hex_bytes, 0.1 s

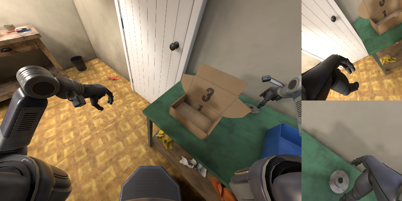R 661 461 384, 2 100 2, 70 -2 72, 96, tips 15 -12 123, 24 102 125, 6 106 126, -9 40 66, -22 39 59. L -215 378 291, 0 100 0, -57 0 -82, 31, tips 15 -23 125, 24 -69 125, 7 -70 126, -10 -40 66, -22 -39 59. Base. Head 0 50. Camera 552, 0 77 64, 100 0 0

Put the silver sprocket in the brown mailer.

80180B816813810814000800800800800800800800800800800800800800800800800800800800800800ACE800800800800800800800800800800800800800800800800800800800800
